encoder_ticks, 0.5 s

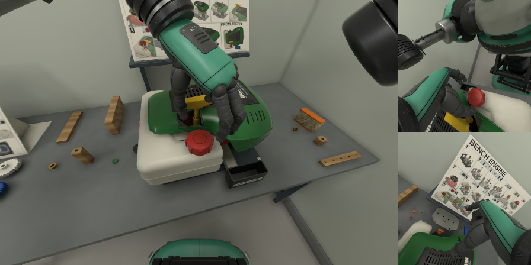R joints 122 4 -64 65 66 -98 46, 581 62 413, 1 1 -100, 98 19 2, 72, tips 15 -12 123, 15 105 124, 6 44 74, -10 40 66, -21 39 60. L joints 119 37 -79 109 135 -79 -47, 351 -5 286, 0 0 -100, 54 84 0, 66, tips 15 -6 125, 24 -87 126, 7 -87 126, -10 -41 66, -21 -39 60. Torso joints 168. Base. Head 0 35. Camera 183 0 448, 66 0 -75, 0 -100 0
3436,2097,1325,2789,2803,934,2568,72,15,-12,123,15,105,124,6,44,74,-10,40,66,-21,39,60,3396,2466,1145,3288,3588,1153,1519,66,15,-6,125,24,-87,126,7,-87,126,-10,-41,66,-21,-39,60,168,0,0,2048,2049,2452

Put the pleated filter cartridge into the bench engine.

3436,2098,1326,2793,2803,932,2571,72,15,-13,123,16,106,124,6,44,74,-10,40,66,-21,39,60,3397,2468,1146,3291,3589,1154,1521,66,15,-6,125,24,-87,126,7,-87,126,-10,-41,66,-21,-39,59,169,-32,-55,1970,2050,2451
